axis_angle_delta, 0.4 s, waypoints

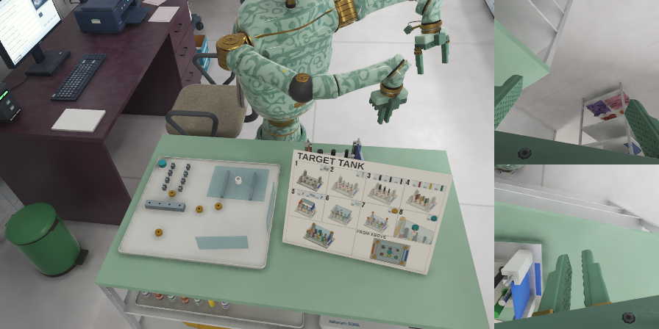R 483 118 142, 0 0 -100, 25 97 0, 13. L 428 378 231, 38 0 -92, 0 100 0, 110. Base. Camera 1188 -739 1056, -62 28 -73, 49 87 -8

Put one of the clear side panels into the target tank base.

right position: -0.2 -0.8 0.0; rotation: 0.00 0.02 1.00 1.0; gripper: 5.0
left position: 0.0 0.0 0.0
base: 0.0 0.0 0.0
